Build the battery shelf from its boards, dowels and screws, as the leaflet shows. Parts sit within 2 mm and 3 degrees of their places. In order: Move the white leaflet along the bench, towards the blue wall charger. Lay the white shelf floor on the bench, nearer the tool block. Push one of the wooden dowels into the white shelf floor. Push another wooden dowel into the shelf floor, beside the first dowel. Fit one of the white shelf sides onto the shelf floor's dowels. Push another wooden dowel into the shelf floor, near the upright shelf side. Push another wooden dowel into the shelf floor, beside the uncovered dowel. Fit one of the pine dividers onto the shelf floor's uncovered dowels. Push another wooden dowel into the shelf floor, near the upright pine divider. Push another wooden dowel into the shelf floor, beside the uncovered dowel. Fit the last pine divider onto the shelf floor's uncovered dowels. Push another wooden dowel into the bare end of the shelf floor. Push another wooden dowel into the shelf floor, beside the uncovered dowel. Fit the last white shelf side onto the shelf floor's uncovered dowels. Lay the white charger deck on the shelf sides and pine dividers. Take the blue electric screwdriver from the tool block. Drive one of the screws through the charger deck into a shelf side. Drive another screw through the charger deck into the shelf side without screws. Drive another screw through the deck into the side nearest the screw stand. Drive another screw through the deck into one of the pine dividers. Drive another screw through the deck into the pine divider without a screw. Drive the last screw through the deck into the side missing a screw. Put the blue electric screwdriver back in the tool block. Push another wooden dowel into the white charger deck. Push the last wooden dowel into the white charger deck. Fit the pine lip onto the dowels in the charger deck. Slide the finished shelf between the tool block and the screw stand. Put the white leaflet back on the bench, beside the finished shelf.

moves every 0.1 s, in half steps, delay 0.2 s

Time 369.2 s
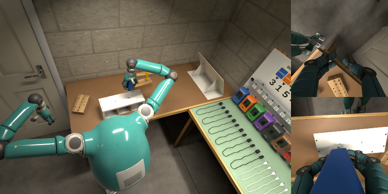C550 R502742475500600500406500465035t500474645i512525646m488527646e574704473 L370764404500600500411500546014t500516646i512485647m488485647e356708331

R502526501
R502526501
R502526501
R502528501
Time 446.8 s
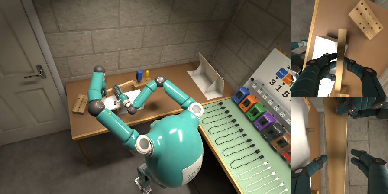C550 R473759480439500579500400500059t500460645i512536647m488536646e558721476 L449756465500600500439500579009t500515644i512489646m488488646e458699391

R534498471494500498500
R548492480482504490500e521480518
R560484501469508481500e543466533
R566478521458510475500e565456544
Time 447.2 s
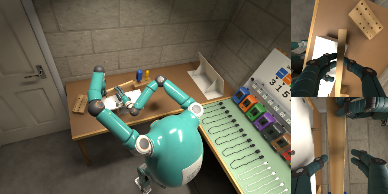C550 R480758476440507579497400506057t500462645i512536647m488536646e560720478 L449756465500600500439500580009t500515644i512489646m488488646e458699391

R569474532451510472500
R571474536448512469500
R571478536446512468500 L501504508501504498500
R570474538446512468500e587474537 L502504525503510497500
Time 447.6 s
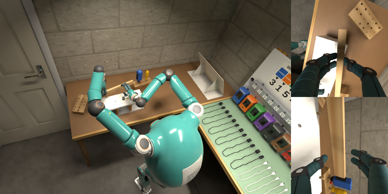C550 R496754481451545574479411540057t500462645i512537647m488536646e576711488 L449756465500600500439500580009t500515644i512489646m488488646e458699391

R570474538448512469500e577476526 L505506541503514497500i500527486m500527485
R573476538448512469500e571484521 L506508549501516496500
R571478536448512469500 L506506552504518495500
R570480538448512469500 L506508552505520494500
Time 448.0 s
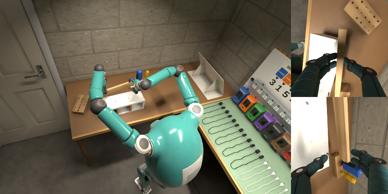C550 R512750488471580552466440572057t500462645i512537647m488536646e593707495 L450757472502600501447501585009t500515644i512489646m488488646e461702399

R570494538446508471500 L507514545504518495500
R570512538445506472500 L509514533504514495500
R561524530454504477500t500505500i500495500m500495500 L513512516503510497500
R544526522466502484500 L509510495
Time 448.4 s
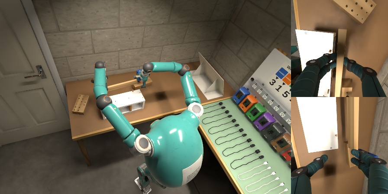C550 R527748496492598517462481590057t500462645i512537647m488536646e603709498 L452760482506600503459500591009t500515644i512489646m488488646e466708408

R525516511481500492500t500505500i500495500m500495500 L506506484
R510506503493500496500t500505500i500495500m500495500
Rt500502500i500499500m500499500
Rt500507499i500494499m500495499
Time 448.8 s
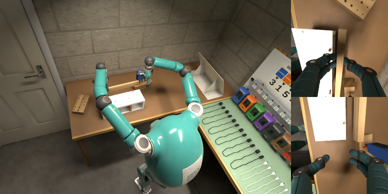C550 R534752498499600500461500592047t500467645i512532647m488531647e606713499 L453761480506600503460500592009t500515644i512489646m488488646e464707406

Rt500502500i500497500m500498500
Rt500509498i500493499m500493499
Rt500500501i500500501m500499500
Ri500501500
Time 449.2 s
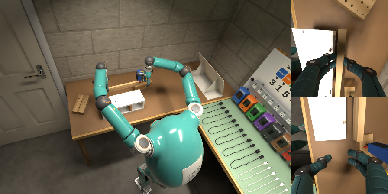C550 R534752498500600500462500592038t500472645i512527646m488528646e606713499 L453761481506600503460500592009t500515644i512489646m488488646e464707406

Rm500502501
Rt500498500
hold
L504498495
L507498488498500499500
L511498481497500500500
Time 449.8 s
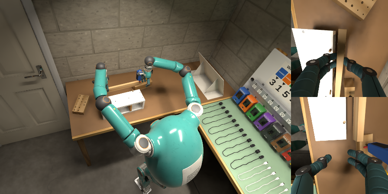C550 R534752498500600500462500592040t500471645i512528646m488528647e606713499 L454761480506600503460500592009t500515644i512489646m488488646e464707406

L512500479497500503500
L512500479
L510502482
L507504485498500499500
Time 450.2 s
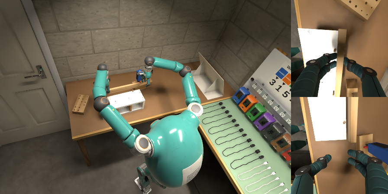C550 R534752498500600500462500592040t500471645i512528646m488528647e606713499 L456761476505600501460501592009t500515644i512489646m488488646e462705401

L506504487
L505504491
L501506496
L498508499
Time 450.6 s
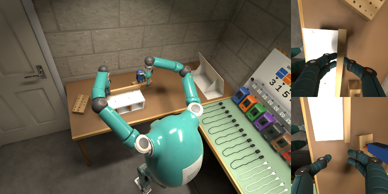C550 R534752498500600500462500592040t500471645i512528646m488528647e606713499 L457762473505600500460502592009t500515644i512489646m488488646e460704399

L500510500
L500508500t500468481m500528484e502496501
L500508500
L500506500
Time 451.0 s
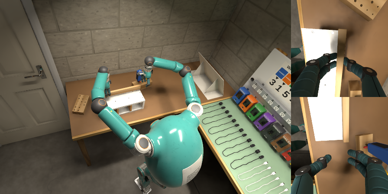C550 R534752498500600500462500592040t500471645i512528646m488528647e606713499 L458764473505600500460502592009t500515644i512489646m488488646e460704399

hold
R499502502
hold
hold
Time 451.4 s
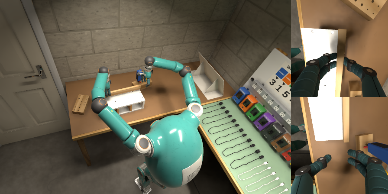C550 R534752498500600500462500592040t500471645i512528646m488528647e606713499 L458765473505600500460502592009t500515644i512489646m488488646e460704399

hold
L500502500
Lt500475487i500521491m500522489
Lt500491497i500507498m500508497
L500500500t500501500i500499500m500499500
Lt500502500i500498500m500498500
Lt500503500i500497500m500497500
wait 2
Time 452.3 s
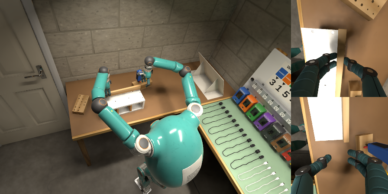C550 R534752498500600500462500592040t500471645i512528646m488528647e606713499 L458765473505600500460502592014t500518645i512486647m488486647e460704399

Li500496500m500497500
R498500499t500504500i500496500m500495500 L500498500
R487504500t500512500i500488500m500488500 L500482500499502504500m500497500
R472506500m500488500e474494494 L500464497499504507500
R463508500t500502500i500498500m500497500 L502464488499502507500
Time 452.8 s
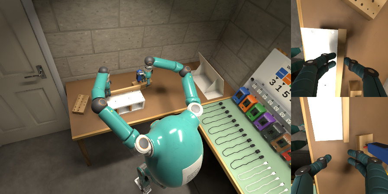C550 R533752498500600500462500592037t500473645i512527646m488526647e605713499 L458764473505600500460502592019t500519645i512482647m488483647e460703399

R462506499t500510496i500492497m500491497 L501476477500502506500t500497501i500503500m500503500
R462510499t500503499i500498499m500497499 L501496477t500493498i500507498m500507498
R460508501t500513496i500490497m500489497 L502502486t500498500i500503500m500503500
R460508501t500517493i500486496m500486495 L501506493t500490496i500508497m500508497
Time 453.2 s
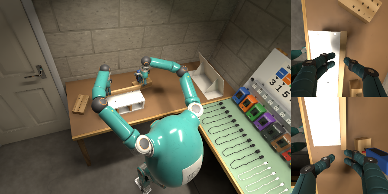C550 R526754498500600500462500592016t500483644i512517645m488516646e597713498 L458758470500600500462500593018t500518645i512483647m488483647e460699395

R462508499t500498502i500501502m500501501 Lt500501501i500499501m500499501
R462508499t500499501i500500501m500500501
R459508499501500498500t500489505i500507503m500509503 Lt500505502
R459508499m500505502
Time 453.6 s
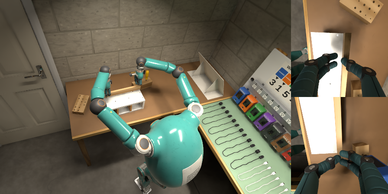C550 R517756498500600500462500592000t500493642i512509644m488508644e589714495 L458759469500600500462500593007t500512644i512488646m488488646e459699394

R463508498
R474510499i500502501
R486512501
R493516502 L500506500
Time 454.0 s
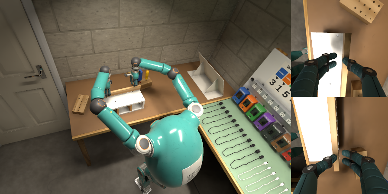C550 R509757498501600500462500592012t500485645i512514646m488514646e580715492 L458759469500600500462500593013t500516645i512485647m488485647e459699394

R497518500 L500514500
R498522499t500499501 L500518500
R497526500 L500522500
R497530503t500497502 L499526502
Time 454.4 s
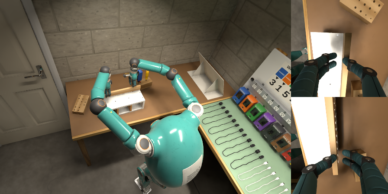C550 R508759498500600500462500592012t500486644i512515647m488514647e580716492 L458760469500600501462499593013t500516645i512485647m488485647e459700394

R497534503 L500530500t500500501
R496538505t500496503 L498534499
R496540505t500494504 L498536499t500501502
hold
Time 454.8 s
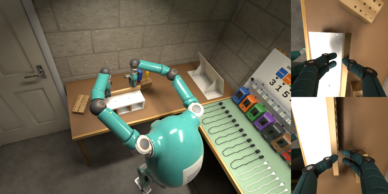C550 R508761497500600500461500592010t500487643i512515647m488514647e580717492 L458761469499600502462498593013t500515644i512485647m488485647e459700394

Rt500492505
Rt500490505 L498530499t500502503
Rt500489506
R494534508t500489506 Lt500503503
R495540506t500488506 L500536497
R495546506t500487506 L498544499t500504503
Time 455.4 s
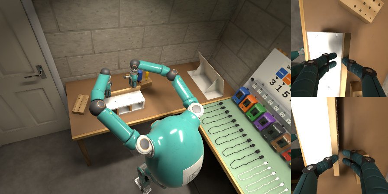C550 R508761497500600499461501592010t500488643i512515647m488514647e580718492 L458762469499600503462496592012t500514645i512485647m488485647e458701393

R495548506 L498546499
R494548508t500485507 L498546499t500505503
R494504508498500499500t500484507 L494504508498500499500
Rt500483507 Lt500505504
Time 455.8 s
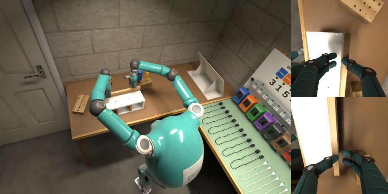C550 R508762497500600499461501592009t500488643i512515647m488514647e580718492 L458763469498600504462496592011t500514645i512485647m488485647e458701393

Rt500484505 Lt500506504
Lt500506503
Rt500491502 Lt500507502
R500502494 L500502497t500506501
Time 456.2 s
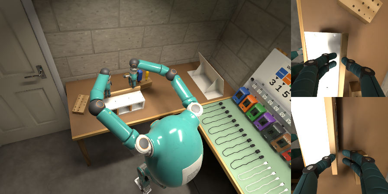C550 R507761498500600498461502592017t500481648i512515647m488514647e580718492 L457763470499600504462496592012t500514647i512485647m488485647e458701393

R501484493t500492501 L502490494t500506501
R509458489t500498500 L503470490
R526434478t500508497 L503446487t500499499
R545432465t500504497i500506500m500506500e540456505 L501436477t500496498
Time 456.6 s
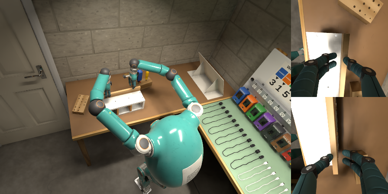C550 R507760498500600498461501592024t500474649i512515647m488514647e580717492 L457762469499600503462496592016t500519648i512485647m488485647e458700392

R560450454t500495497i500513500m500514500e563450509 L495446454
R561468452m500513500e562462510 L491462433t500503499i500494500m500494500
R548482462 L489472426t500512499i500487500m500487500
R529490478 L490480437
